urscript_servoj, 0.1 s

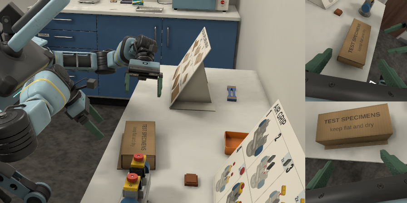R joints 134 39 -83 137 -115 89 82, 472 -95 94, 59 17 -79, 27 -96 0, 105. L joints 111 40 -53 95 -72 71 -23, 583 94 151, 11 -81 -58, -96 -23 14, 105. Torso joints 255. Base. Camera 770 -1154 640, -11 92 -39, 99 13 2
servoj([2.3312, 0.6761, -1.4469, 2.3825, -2.0097, 1.5465, 1.4360]) # right
rq_move(11) # right
servoj([1.9290, 0.6971, -0.9209, 1.6511, -1.2543, 1.2359, -0.3935]) # left
rq_move(12) # left
set_torso([0.255])
set_base([0.000, 0.000, 0.0000])

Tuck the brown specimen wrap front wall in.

halt
